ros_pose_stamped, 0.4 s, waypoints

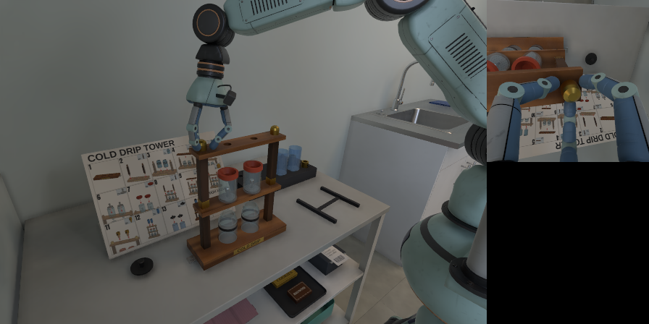R 426 447 342, -7 18 -98, 49 86 12, 32, tips 0 -21 145, 22 13 146, -20 15 146. Base. Camera -106 705 568, 74 -52 -42, -57 -82 3
pose: {position: {x: 0.4255, y: 0.4473, z: 0.3422}, orientation: {x: -0.250, y: -0.963, z: -0.078, w: 0.056}}
gripper: {position: 0.0320}
thumb: {thumb_x: 0.0000, thumb_y: -0.0212, thumb_z: 0.1451}
index: {index_x: 0.0220, index_y: 0.0129, index_z: 0.1461}
middle: {middle_x: -0.0202, middle_y: 0.0151, middle_z: 0.1457}
base: {forward: 0.0000, left: 0.0000, turn_left: 0.000}

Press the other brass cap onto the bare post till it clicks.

pose: {position: {x: 0.4248, y: 0.4477, z: 0.3564}, orientation: {x: -0.250, y: -0.963, z: -0.078, w: 0.057}}
gripper: {position: 0.0390}
thumb: {thumb_x: 0.0000, thumb_y: -0.0275, thumb_z: 0.1467}
index: {index_x: 0.0240, index_y: 0.0134, index_z: 0.1463}
middle: {middle_x: -0.0232, middle_y: 0.0136, middle_z: 0.1463}
base: {forward: 0.0000, left: -0.0001, turn_left: 0.000}
